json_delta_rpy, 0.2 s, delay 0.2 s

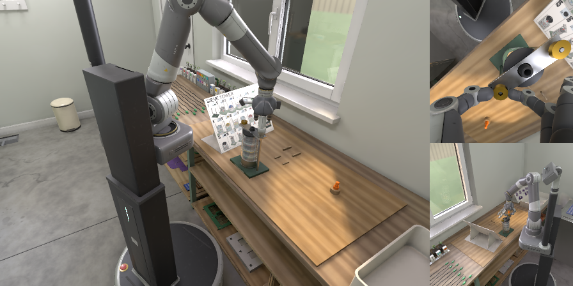R 381 -272 229, 0 0 -100, 88 48 0, 25, tips 0 -27 158, 30 122 160, 0 22 160, -30 125 157. Base. Camera -479 -742 780, 64 55 -53, 65 -76 0

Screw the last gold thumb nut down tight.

{"arm": {"position": {"x": 0.4, "y": -0.5, "z": -0.3}, "rotation": {"roll": 0.0, "pitch": 0.0, "yaw": -17.5}, "grip": 0.04, "thumb": {"thumb_x": 0.0, "thumb_y": 1.2, "thumb_z": -0.7}, "index": {"index_x": 0.0, "index_y": -4.9, "index_z": 3.5}, "middle": {"middle_x": 0.0, "middle_y": -2.9, "middle_z": -1.3}, "ring": {"ring_x": 0.0, "ring_y": -5.2, "ring_z": 3.6}}}
